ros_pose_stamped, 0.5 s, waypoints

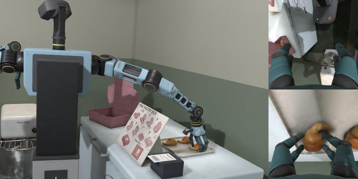R -44 -790 25, 4 -24 -97, 99 16 0, 50, tips 19 -33 131, 19 33 131, -19 33 132, -19 -33 131. L 332 168 309, -1 -38 -92, 2 92 -38, 112, tips 19 66 131, 19 -66 131, -19 -66 131, -19 66 131. Base. Camera -1507 -7 612, 95 -25 -17, -24 -97 6
right_pose: {position: {x: -0.0443, y: -0.7901, z: 0.0246}, orientation: {x: 0.645, y: 0.755, z: -0.079, w: 0.092}}
right_gripper: {position: 0.0497}
right_thumb: {thumb_x: 0.0186, thumb_y: -0.0332, thumb_z: 0.1311}
right_index: {index_x: 0.0186, index_y: 0.0327, index_z: 0.1314}
right_middle: {middle_x: -0.0186, middle_y: 0.0330, middle_z: 0.1316}
right_ring: {ring_x: -0.0186, ring_y: -0.0327, ring_z: 0.1314}
left_pose: {position: {x: 0.3319, y: 0.1680, z: 0.3086}, orientation: {x: -0.011, y: -0.981, z: 0.196, w: 0.003}}
left_gripper: {position: 0.1117}
left_thumb: {thumb_x: 0.0186, thumb_y: 0.0657, thumb_z: 0.1307}
left_index: {index_x: 0.0186, index_y: -0.0663, index_z: 0.1310}
left_middle: {middle_x: -0.0186, middle_y: -0.0662, middle_z: 0.1310}
left_ring: {ring_x: -0.0186, ring_y: 0.0663, ring_z: 0.1310}
base: {forward: 0.0000, left: 0.0000, turn_left: 0.000}

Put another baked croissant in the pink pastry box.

right_pose: {position: {x: -0.0442, y: -0.7904, z: 0.0245}, orientation: {x: 0.645, y: 0.755, z: -0.079, w: 0.092}}
right_gripper: {position: 0.0335}
right_thumb: {thumb_x: 0.0186, thumb_y: -0.0255, thumb_z: 0.1312}
right_index: {index_x: 0.0186, index_y: 0.0240, index_z: 0.1315}
right_middle: {middle_x: -0.0186, middle_y: 0.0246, middle_z: 0.1317}
right_ring: {ring_x: -0.0186, ring_y: -0.0241, ring_z: 0.1314}
left_pose: {position: {x: 0.3318, y: 0.1680, z: 0.3087}, orientation: {x: -0.011, y: -0.980, z: 0.196, w: 0.003}}
left_index: {index_x: 0.0186, index_y: -0.0657, index_z: 0.1306}
left_middle: {middle_x: -0.0186, middle_y: -0.0656, middle_z: 0.1305}
left_ring: {ring_x: -0.0186, ring_y: 0.0658, ring_z: 0.1309}
base: {forward: 0.0001, left: 0.0000, turn_left: 0.000}
